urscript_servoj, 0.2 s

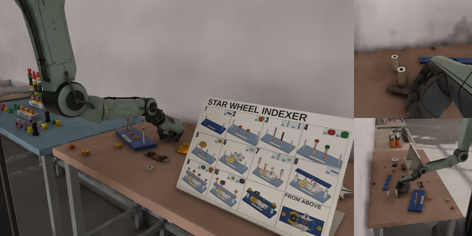R joints -24 0 81 -5 -35 52, 570 247 8, 13 50 -86, 97 -25 0, 0, tips 22 42 129, 25 67 131, 8 54 76, -13 52 68. Torso joints 825. Base. Camera 7 -821 442, 47 84 -27, 87 -49 -1
servoj([-0.4116, -0.0017, 1.4209, -0.0874, -0.6051, 0.9006])
rq_move(255)
set_thumb([0.022, 0.042, 0.129])
set_index([0.025, 0.067, 0.131])
set_middle([0.008, 0.054, 0.076])
set_ring([-0.013, 0.052, 0.068])
set_torso([0.825])
set_base([0.000, 0.000, 0.0000])

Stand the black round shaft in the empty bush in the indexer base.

servoj([-0.4178, -0.0098, 1.4380, -0.0917, -0.6137, 0.9088])
set_thumb([0.023, 0.046, 0.127])
set_index([0.026, 0.061, 0.128])
set_ring([-0.013, 0.051, 0.068])
set_base([0.000, 0.000, 0.0003])
